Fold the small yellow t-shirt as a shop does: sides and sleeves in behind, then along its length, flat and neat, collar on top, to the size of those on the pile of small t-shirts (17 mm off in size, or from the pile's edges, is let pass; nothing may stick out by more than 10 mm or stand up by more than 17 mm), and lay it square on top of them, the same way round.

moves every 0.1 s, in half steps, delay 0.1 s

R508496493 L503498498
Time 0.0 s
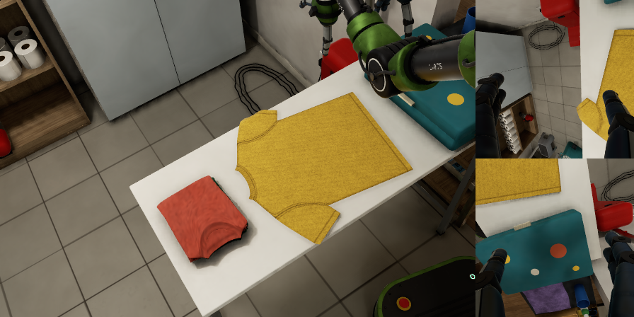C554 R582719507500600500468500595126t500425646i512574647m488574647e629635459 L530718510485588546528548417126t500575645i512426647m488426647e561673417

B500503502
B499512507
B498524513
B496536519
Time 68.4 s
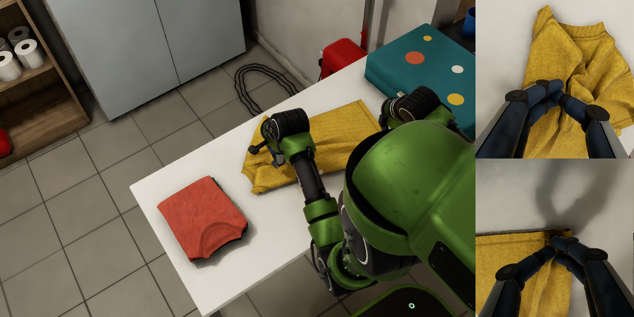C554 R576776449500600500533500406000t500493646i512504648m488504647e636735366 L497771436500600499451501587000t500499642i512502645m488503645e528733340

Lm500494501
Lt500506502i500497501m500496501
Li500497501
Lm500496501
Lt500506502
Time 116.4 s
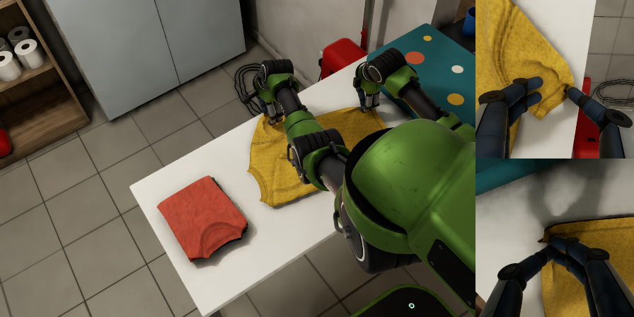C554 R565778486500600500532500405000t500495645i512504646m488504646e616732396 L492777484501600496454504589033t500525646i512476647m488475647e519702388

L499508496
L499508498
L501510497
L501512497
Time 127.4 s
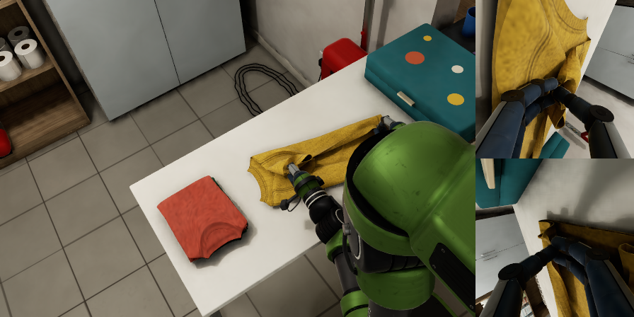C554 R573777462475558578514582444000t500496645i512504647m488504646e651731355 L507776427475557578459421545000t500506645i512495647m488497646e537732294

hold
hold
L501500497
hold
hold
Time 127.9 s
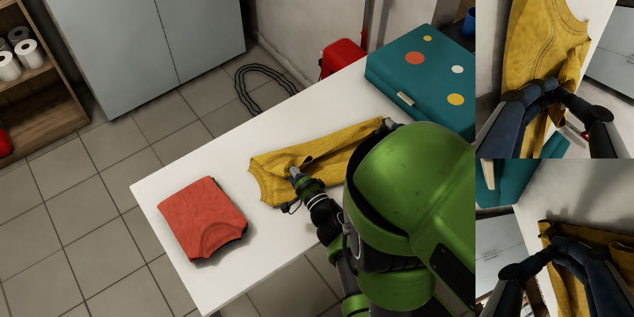C554 R574778460475557578514582444000t500496645i512504647m488504646e652731355 L508776425475557578459421545000t500506645i512495647m488497646e537732292

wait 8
R500496500t500525484i500480489m500481489 L500498500t500474484i500522487m500519489
R501494502t500508493i500495495m500496495 L499496503t500491493i500507494m500504495
R499492503t500487499i500512499m500513499 L497492503t500510500i500488499m500487500
R499492504t500480501i500517500m500517501 L497492503t500518501i500482500m500483501
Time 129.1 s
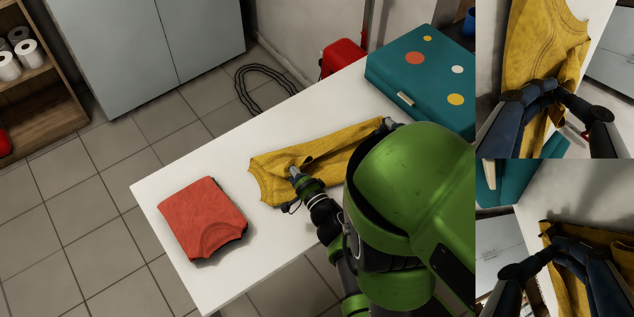C554 R574777461475557578514582444000t500496644i512506646m488505645e652731355 L508776426475557578459421545000t500506644i512494646m488495645e537732292

R499492504t500478502i500519501m500519502 L497492503t500520502i500481501m500480502
R499492504t500488501i500511501m500511501 L497492503t500511501i500489501m500489501
R499494503t500496500 L497492503t500503500i500496500
R501494502i500504500 L497494503
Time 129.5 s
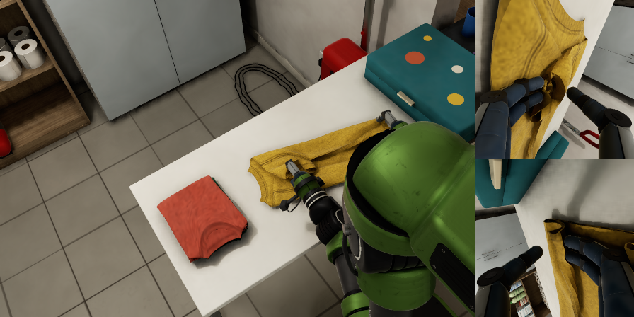C554 R573776462475557578514582444030t500475645i512522646m488522646e651731355 L507775426475557578459421545031t500525646i512477647m488477647e537732293

R501494502t500501501i500503501 L497492503
R499492504 Lm500501500
R499492504t500501500m500500501 L496492501
R499492504i500499500 L496492501
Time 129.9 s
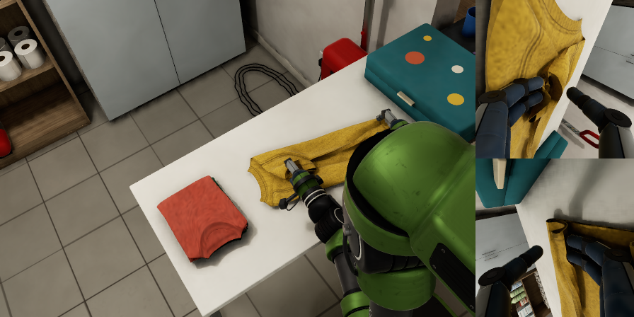C554 R573775462475558578514582444032t500476646i512525647m488524646e651731355 L506774427475557578459421545031t500525646i512477647m488477647e538732293

Rm500499500
hold
R502498493 L503498495
R503498489 L505498490
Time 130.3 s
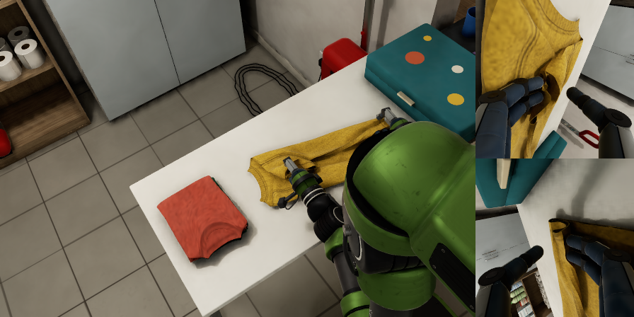C554 R573774463475557578514582444030t500476645i512524647m488523647e651731355 L506773427475557578459421545031t500525646i512477647m488477647e538732293

R506498485 L506498485
R506496485 L507498483
R505496484 L505496484
R505496484 L506496485
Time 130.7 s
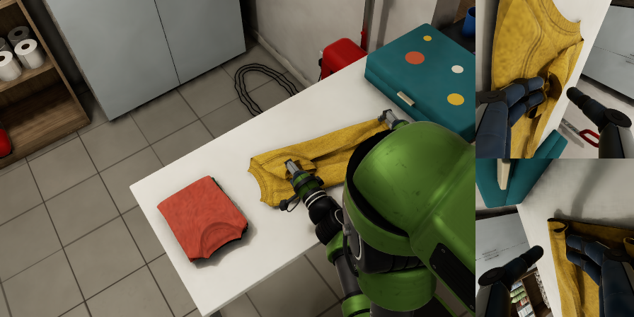C554 R574774461475557578514582444030t500476645i512524647m488523647e653731354 L507773425475557578459421545031t500525646i512477647m488477647e538732291

R505496484 L506494485
R505496484 L505496484
R505494484 L505494484
R507492483 L507492483
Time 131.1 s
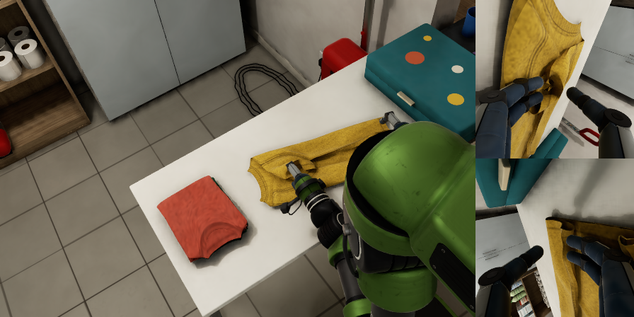C554 R575773458475558578514582444030t500476645i512524647m488523647e655730354 L508772422475557578459421545031t500525646i512477647m488477647e538731289

R507488483 L507488483
R507488483 L507488483
R505486484 L506486481
R504484482 L505484484
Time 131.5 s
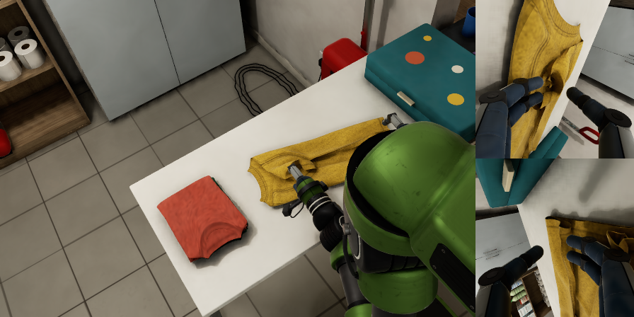C554 R576771455475557578514582444030t500476645i512524647m488523647e658729353 L509770420475557578459421545031t500525646i512477647m488477647e538730286

R504482482 L505482484
R505482484 L505482484
R504486488 L504486488
hold
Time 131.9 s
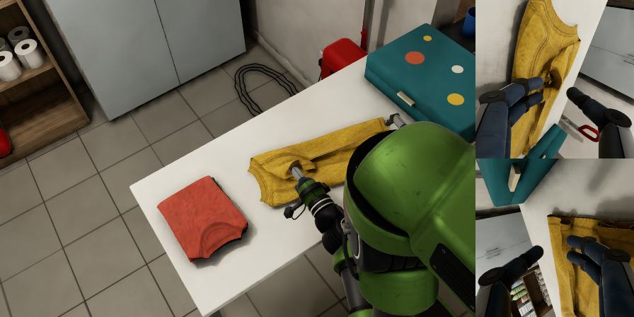C554 R576769452475557578514582444030t500476645i512524647m488523647e661728352 L509767417475557578459421545031t500525646i512477647m488477647e538729282

hold
hold
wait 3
L500502500
hold
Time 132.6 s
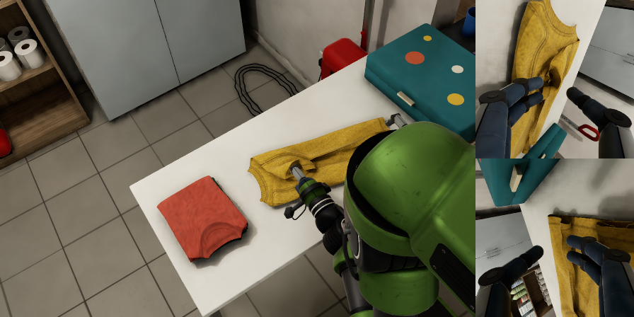C554 R577768452475557578514582444030t500476645i512524647m488523647e662727352 L510767416475557578459421545031t500525646i512477647m488477647e538728281

hold
hold
L501498502497500499500t500497500i500503500m500502500
L501498502495500497500t500494499i500505499m500505499
L499500504491500497500t500498500i500502500m500502500
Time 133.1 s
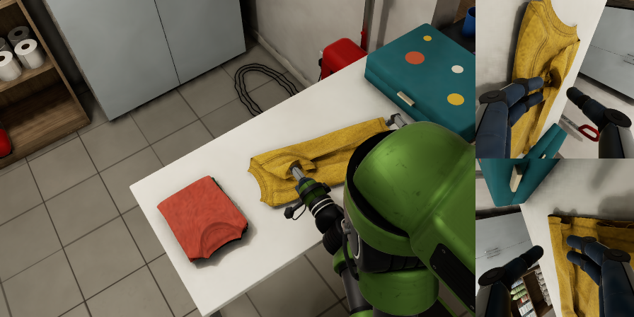C554 R577768452475557578514582444030t500476645i512524647m488523647e662727352 L510767417475558578459421546030t500524646i512477647m488478647e538728282

L497500505489500497500t500493498i500505499m500506499
L498500507484500497500t500501500i500499500m500499500
L499500509482500496500i500499500
L499500511478500492500
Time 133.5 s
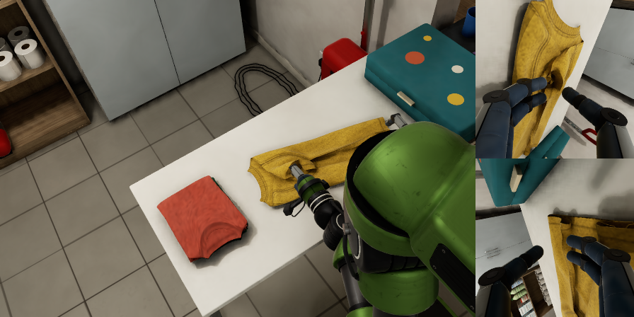C554 R577768452475557578514582444030t500476645i512524647m488523647e662727352 L509767417476563574458425550020t500518644i512481646m488482646e538729283

L497500511477502493500
L498500513476502491500
L498502513474502492500
L500502513474502492500
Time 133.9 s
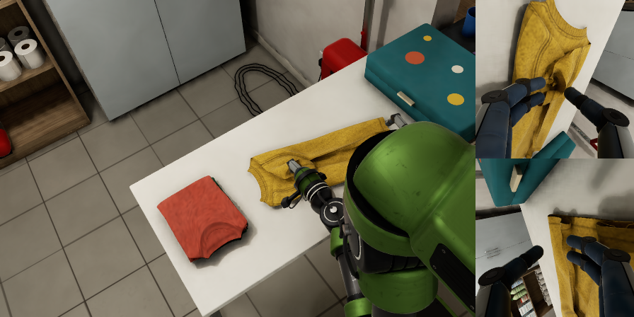C554 R577768452475557578514582444030t500476645i512524647m488523647e662727352 L509768419479573565455434560025t500521645i512480646m488479646e538730287

L500500513475502494500
L500502513475502494500
L500500513474502492500
L498500513474502492500
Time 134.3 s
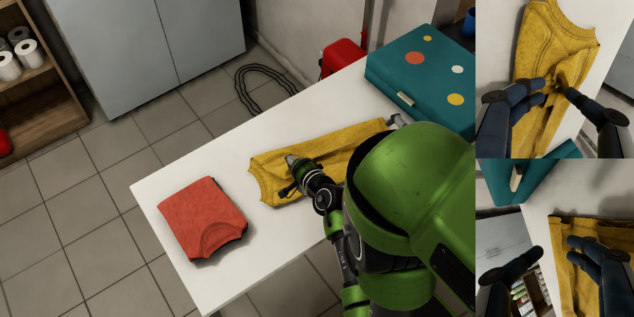C554 R577768452475557578514582444030t500476645i512524647m488523647e662727352 L509768421483583554453445569025t500521645i512480646m488479646e538732294

L498500513474502492500
L498502513474502492500
L498502513474502492500
L498502513475502494500
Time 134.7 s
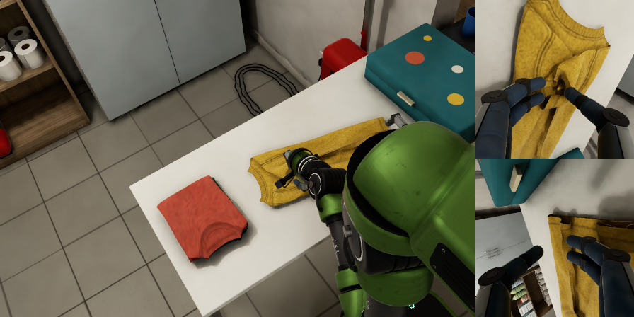C554 R577768452475557578514582444030t500476645i512524647m488523647e662727352 L508769424487591540451459577025t500521645i512480646m488479646e537734303

L498500513475502494500
L497500511476502491500
L497500511476500491500
L498502513474500492500
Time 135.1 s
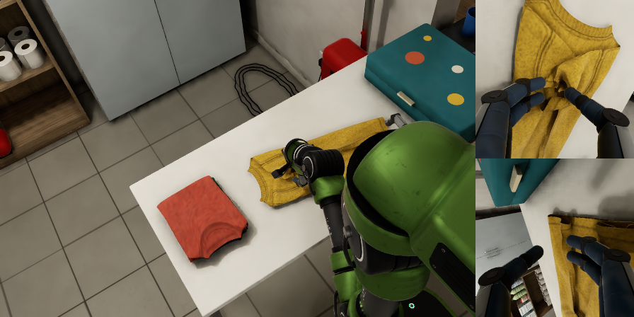C554 R577768452475557578514582444030t500476645i512524647m488523647e662727352 L508769426492596526451473583025t500521645i512480646m488479646e535735313

L498502513475500494500
L498502513477502493500
L497502511479502494500
L499500509481502494500
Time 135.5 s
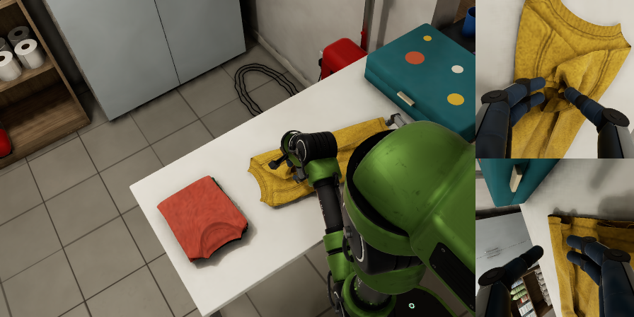C554 R577768452475557578514582444030t500476645i512524647m488523647e662727352 L508770428496599512450488586025t500521645i512480646m488479646e534735323

L498498507484500495500
L499498504488500496500
L499500503491500497500
L500504500
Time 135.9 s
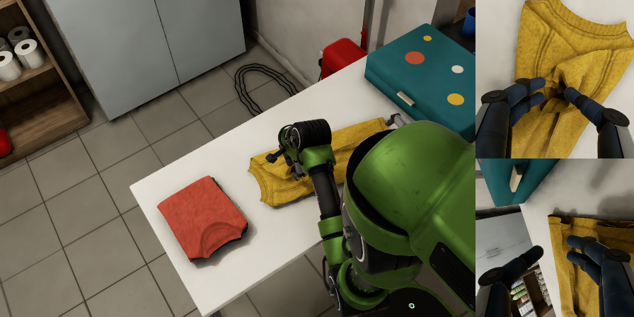C554 R576768452475557578514582444030t500476645i512524647m488523647e662727352 L507770429499600502450498587025t500521645i512480646m488479646e532735330

L500508500
L500512500
L500518500
L501520497
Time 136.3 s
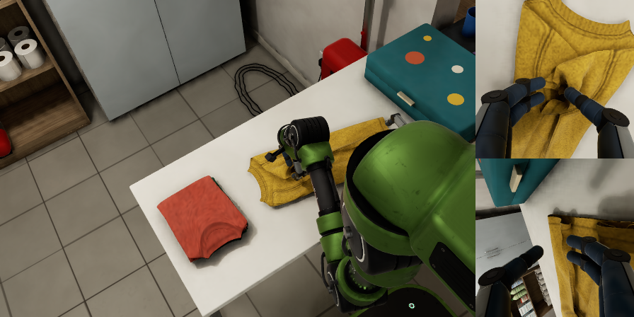C554 R577768452475557578514582444030t500476645i512524647m488523647e662727352 L507772430500600499451501587025t500521645i512480646m488479646e532734332

L501522497
L501520497
L499520498
L499518498
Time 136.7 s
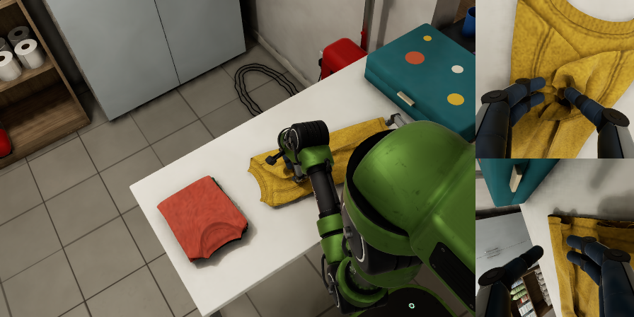C554 R577768452475557578514582444030t500476645i512524647m488523647e662727352 L507775430500600499451501587025t500521645i512480646m488479646e532735331

L500514500
hold
hold
L501500497
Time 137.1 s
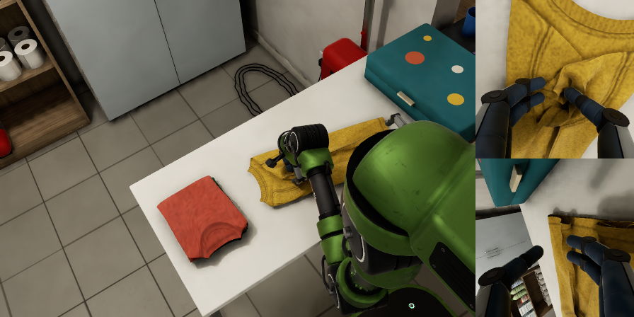C554 R576768452475557578514582444030t500476645i512524647m488523647e662727352 L507778430500600499451501587025t500521645i512480646m488479646e532735331

hold
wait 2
L501498496t500497500i500503500m500504500
L503498495t500496500i500504500
L504498492i500504500m500505500
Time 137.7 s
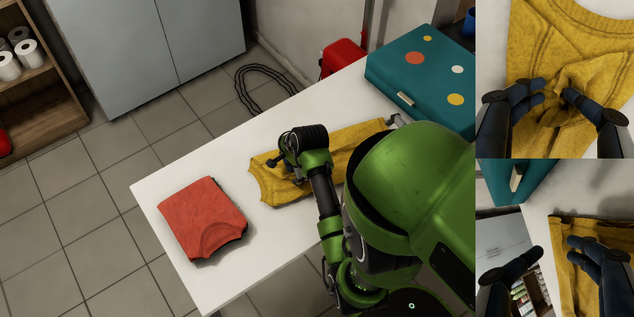C554 R576768452475557578514582444030t500476645i512524647m488523647e662727352 L507778429500600499451501587022t500520645i512481646m488481646e532735331

L504500492t500496500i500504500m500505500
L504500492t500496500i500504500m500505500
L504498492t500496500i500504500m500505500
L504498492t500496500i500504500m500505500
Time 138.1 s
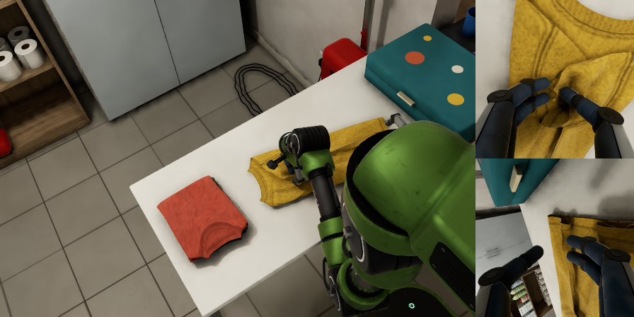C554 R577768452475557578514582444030t500476645i512524647m488523647e662727352 L508778429500600499451501587012t500515645i512486646m488487647e532735330

L504498492t500496500i500504500m500505500
Lt500496500i500504500m500505500
Lt500496500i500504500m500505500
Lt500496500i500504500m500505500
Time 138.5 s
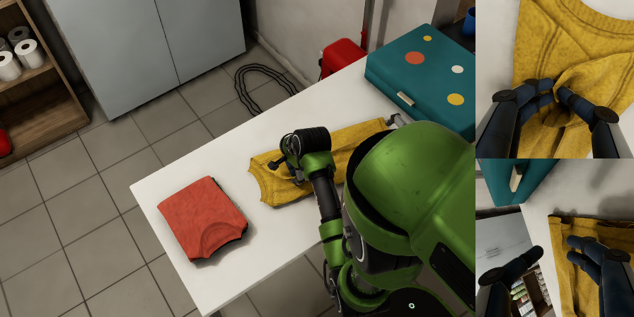C554 R577768452475557578514582444030t500476645i512524647m488523647e662727352 L508778428500600499451500587003t500511645i512490646m488492647e533735329

Lt500496500i500505500m500505500
Lt500495500i500505500m500506499
Lt500495500i500505500m500506499
Lt500499500i500506500
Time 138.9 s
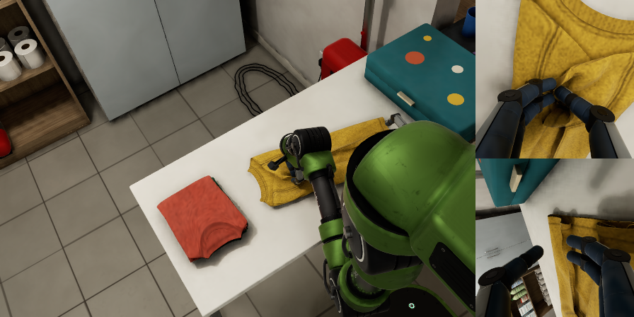C554 R577768452475557578514582444030t500476645i512524647m488523647e662727352 L508778428500600499451501587000t500508646i512494647m488494648e533735329

Lt500492497i500506498m500508497
Lt500480490i500515493m500517492
Lt500470482i500522487m500524486
Lt500468479i500524485m500527484
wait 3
L499494498
L498488501
